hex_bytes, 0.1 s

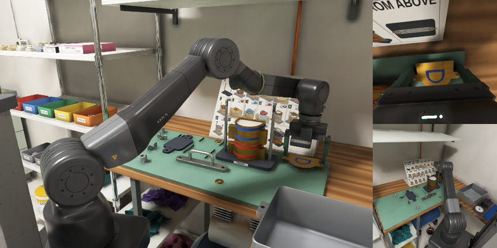R 394 417 841, -1 100 0, 86 0 -52, 110. Base. Camera 448, -1 33 94, 100 2 0

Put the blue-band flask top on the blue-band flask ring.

8027FF80780080080000C800800800
